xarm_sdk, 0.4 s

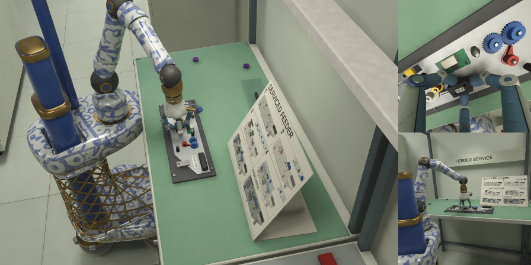R 189 -349 16, 3 2 -100, -99 -15 -3, 25, tips 0 -22 132, 16 9 131, -18 10 132. Base. Camera -354 -1441 1093, 37 64 -67, 83 -55 -7
arm.set_servo_cartesian([188.9, -349.4, 15.8, -178.3, 0.7, -81.2])
arm.set_gripper_position(149)
arm.move_thumb(0.0, -22.3, 131.9)
arm.move_index(15.8, 8.5, 131.4)
arm.move_middle(-18.4, 10.3, 132.3)
base.move(0.0, 0.0, 0.0)

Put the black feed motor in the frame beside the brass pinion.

arm.set_servo_cartesian([189.2, -349.5, 13.0, -178.3, 0.7, -81.1])
arm.set_gripper_position(61)
arm.move_thumb(0.0, -19.4, 130.1)
arm.move_index(15.3, 7.1, 131.0)
arm.move_middle(-15.9, 7.3, 130.8)
base.move(-0.1, -0.1, 0.0)
